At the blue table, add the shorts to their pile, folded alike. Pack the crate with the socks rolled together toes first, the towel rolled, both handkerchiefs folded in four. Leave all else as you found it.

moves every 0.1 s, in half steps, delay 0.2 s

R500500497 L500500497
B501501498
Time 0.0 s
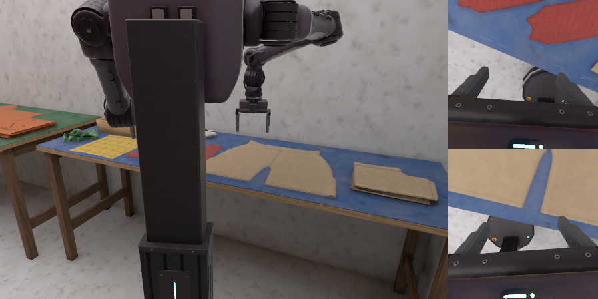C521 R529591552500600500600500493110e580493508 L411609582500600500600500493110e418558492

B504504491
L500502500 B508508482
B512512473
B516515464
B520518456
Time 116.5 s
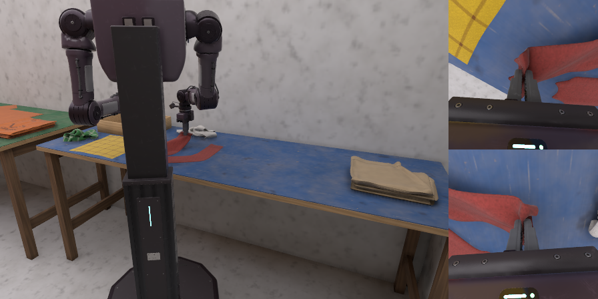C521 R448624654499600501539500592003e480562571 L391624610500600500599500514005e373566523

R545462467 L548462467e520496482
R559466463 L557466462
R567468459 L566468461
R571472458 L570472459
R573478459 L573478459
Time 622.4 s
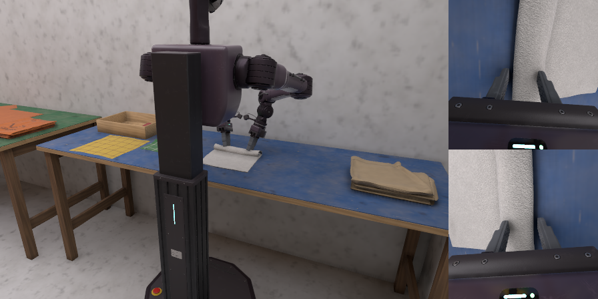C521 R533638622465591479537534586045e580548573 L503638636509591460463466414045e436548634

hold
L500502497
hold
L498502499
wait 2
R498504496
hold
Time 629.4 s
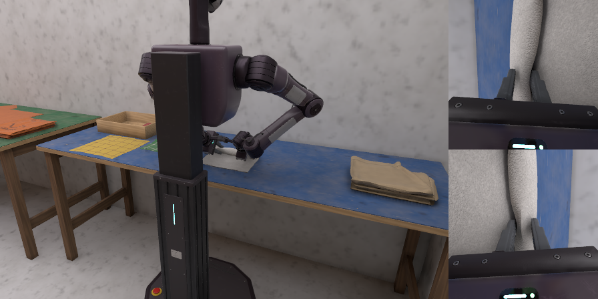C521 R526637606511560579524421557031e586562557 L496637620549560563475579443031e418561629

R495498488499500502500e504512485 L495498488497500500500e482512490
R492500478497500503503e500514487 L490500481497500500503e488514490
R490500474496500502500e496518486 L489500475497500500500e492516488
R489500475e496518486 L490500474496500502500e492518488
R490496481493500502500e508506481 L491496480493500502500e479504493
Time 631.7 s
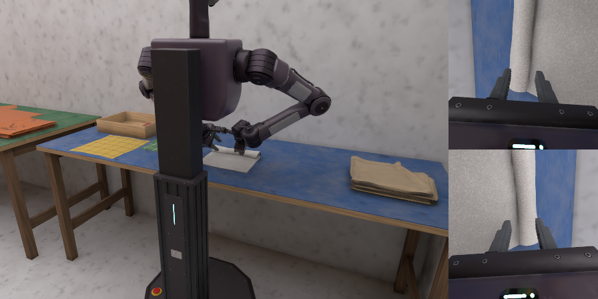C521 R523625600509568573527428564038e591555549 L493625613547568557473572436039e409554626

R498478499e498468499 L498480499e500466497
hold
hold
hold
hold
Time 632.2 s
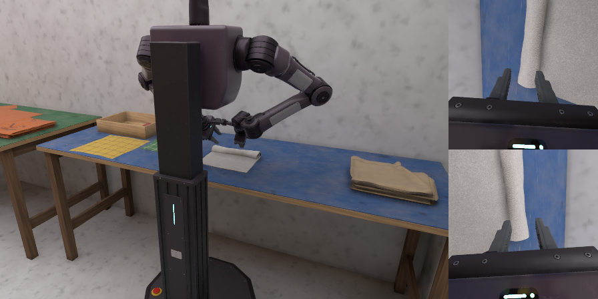C521 R523619599509568573527428564038e591549549 L493619613547568556472572436039e409548626

hold
R497504503495500503500 L504502498492500504500
R496506505486500507500 L507504501485500506500
R497504503482500509500 L506504502482500506500
R500504503482500509503 L502506501482502506503
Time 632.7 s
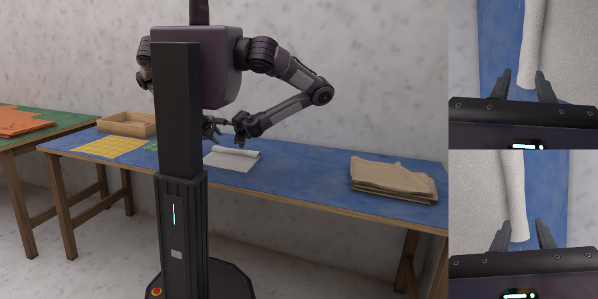C521 R522619601507572569529432567038e594547543 L494619613545572553471568432039e402546624

R503504503482498509500e507526407 L499506502481502508500e435518447
R503506503482498506500 L499506504482500509500e455534447
R506508502482500506500e477546442 L496506507482500509500
R506508505481500508500e466556459 L498508509481502508500e498544465
R507508504480500509500 L498508509480500509500e518546476
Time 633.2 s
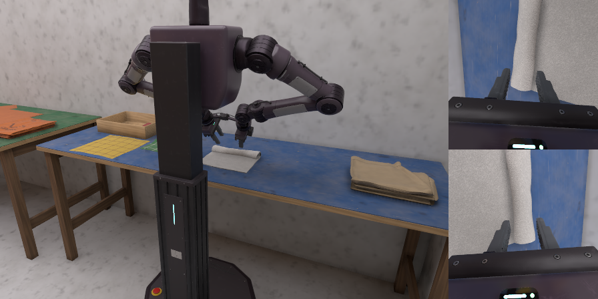C521 R523620602501582557534446577041e594555522 L495620615540583540467553422042e388552612

R508508506478500508503 L499510507478500511503e535538492
R506510508474500510500 L502510510477500512500e549528509
R505510509470500511500e469528560 L504510511473500514500
R507510511469500513500e483504574 L504510511467500515500
R505510512467498512503e493486577 L504510511467500515503e556492539
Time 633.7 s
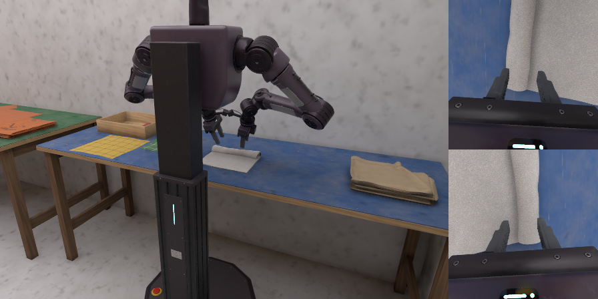C521 R525622604493593537538468587044e585566527 L495622618532593520463532413045e398561611

R504510511467498512500e500474575 L505510509469502516500e553476546
R504508511469500513500e505462572 L505508509469502516500e552472543
R504504508477500509500e508466553 L502506507475500511500e537480528
R503502503489500504500e504482524 L500502503
hold
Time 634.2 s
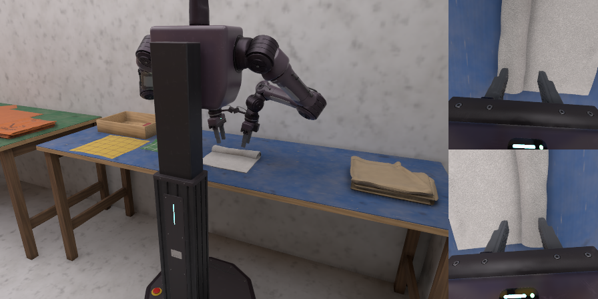C521 R526624608482598510540498592047e585560545 L497624621519598492460501408048e411557620

R498500496
L500502497500500500500
R502506510495500503500e500494513 L504508508493500502500e512494510
R509514523488500508497e497482532 L509514523486500504497e529482521
R513518529484500510500e496476543 L515518533481500505500e539476525
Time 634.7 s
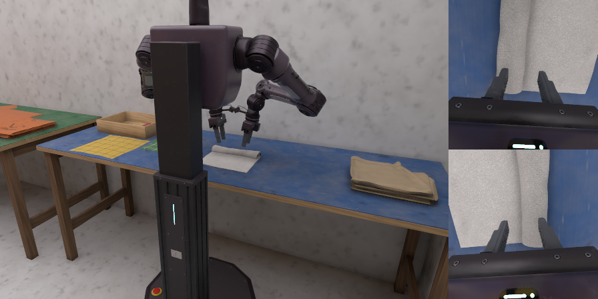C521 R527625608480598507540502592047e585558546 L497625621518598490460498408048e412556621

R511520527481500510500e490474546 L514518530479500506500e545476524
R509520520481500510500e487476547 L511518522479500506500e545476521
R507518516483502512500e484476544 L506520518479500506500e546476520
R504520511483502512500e481478542 L504522514481498505500e547480518
R502522507482500509500e478480542 L505522509482498506500e548482511
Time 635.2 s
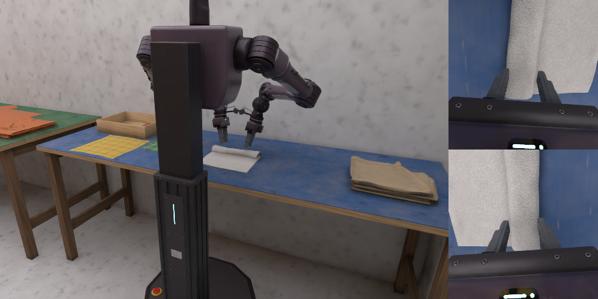C521 R530630615470595490539522589044e582552558 L500630629513595470461477411045e424550628

R502522504484500507500e474482541 L502522504484500507500e552484509
R502520501484500507500e470484540 L502522501484500507500e556484505
R501520498488500505500e475488531 L502520501488500505500e544488503
R500520500e485492519 L500518500e526494500
R498518499e492496509 L498516499e511496499
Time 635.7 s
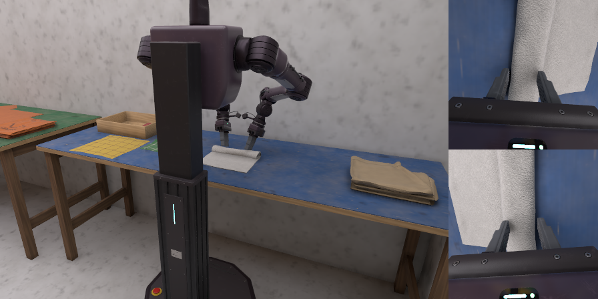C521 R530636617463590475537538585044e575548569 L501636631507589456464461415045e437546629

R500514497e495496506 L497514497e507496501
R500510497e496498505 L498510499
L498506499
hold
hold
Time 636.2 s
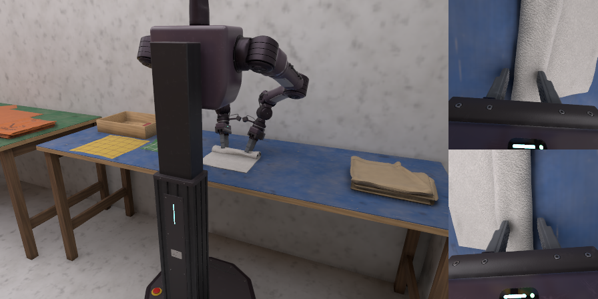C521 R530639617463590475537539585044e574547570 L501639631507589455464461416045e439545629

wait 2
R498502496500500500497 L500502497500500500497
R497504495e502494504 L497502495e499494504
R498502493e505490504 L496502492e496490505
R498500493e504490501 L498500493e496492505
R498500493500500500497e503492503 L498500493e497492503
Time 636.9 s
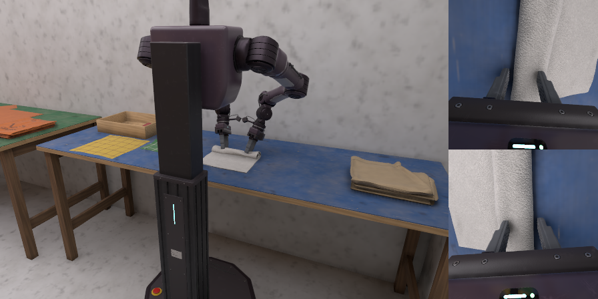C521 R530639616463590475537539585041e575546570 L501639630507589455464461416045e438544630

R498500493e503492503 L498500493500500500497e497492503
R497500495500500500497e504492501 L498500493e499490502
R496500492e504492501 L498500493500500500497e497492503
R496498492500500500497e504492501 L495498493e495494503
R497498495e504490501 L496498492500500500497
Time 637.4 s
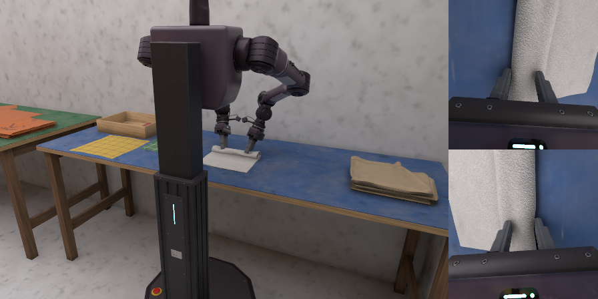C521 R529639614463589475537539585035e577544570 L500639629507589455464461416036e437542631

R497496495500500500497 L496498492
R496496492 L496496492500500500497
R498498493500500500497
L500500497500500500497
R500502497500500500497
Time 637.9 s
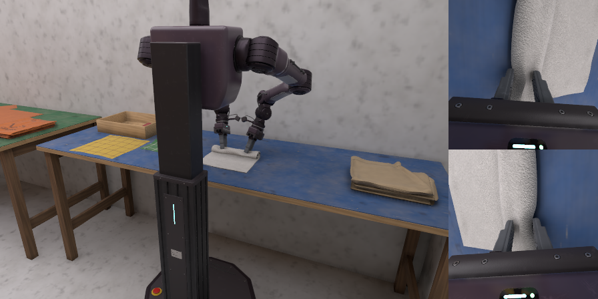C521 R529638613463589475537539585027e578542569 L499638627507589455464461416030e435542631

L498502499500500500497
R500502497500500500497
L498502499500500500497
R498502499500500500497
L500500497500500500497
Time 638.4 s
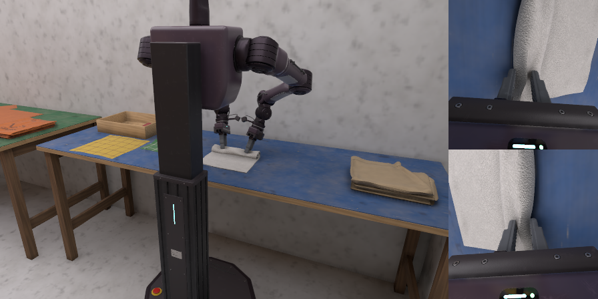C521 R529638613463589475537539585021e578542569 L499638627507589455464460416021e435542631

R500502497500500500497
L498502499501500498497
R498500499500500500497
R498500499 L498502499500500500497
R500502500501500498497
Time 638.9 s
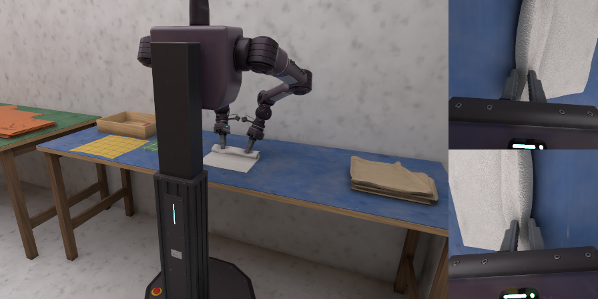C521 R529638613463589475537539584013e578542569 L499638627507589456463461416016e435542631

R501502498 L500502497502500501497
R500500497504500498500 L500500497506500499500
R500498497511500496500 L498498496511500496497
R498494496520500491500 L497494495519500492500
R496490492527500486500 L496490492529500490500
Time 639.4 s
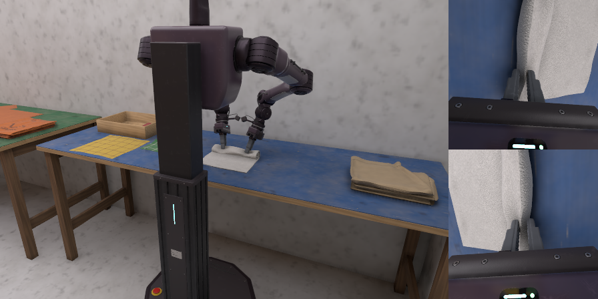C521 R529637613464591478537535586012e580542568 L499637627508591459463465414010e432542632

R495486491531500484500 L495488491533500488500
R496486489531498484500 L496486489531502487500
R496486489530498486500 L495486488531502487500
R495488488531500487500 L493488486531500487500
R493488484531500487500 L493488484530500486500
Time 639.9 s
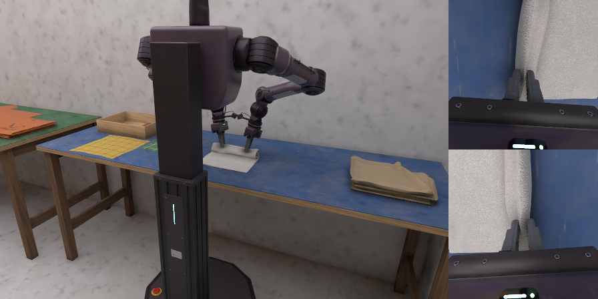C521 R528634611478597505539505592012e590541557 L498634625518597486460495408010e417540631

R492490481531500487500 L492490481533500485500
R490494481531500487500 L492494481533500485500
R491496480531500487500e513502469 L494496479531500487500
R491500480531500487500e510502472 L492500478531500487500
R489502478531500484500 L491502477531500487500e472504487
